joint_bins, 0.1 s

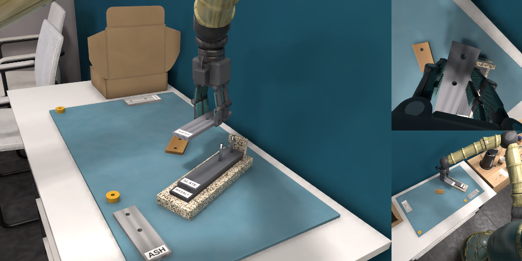R joints 139 47 21 101 -65 -58 -139, 741 -450 137, 5 -5 -100, -22 -97 4, 50. Torso joints 599. Base. Camera -57 -766 515, 82 37 -45, 43 -90 5

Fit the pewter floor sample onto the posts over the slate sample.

134 134 122 132 124 126 123 86 128 128 128 128
